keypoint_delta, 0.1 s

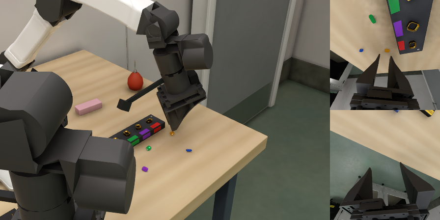R -169 429 289, -3 100 2, 9 -2 100, 75. L 27 514 741, 31 95 9, -28 0 96, 26. Camera 1400, 1 54 84, 100 -2 0

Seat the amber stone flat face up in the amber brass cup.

R500500500 L500507500499499502500499503
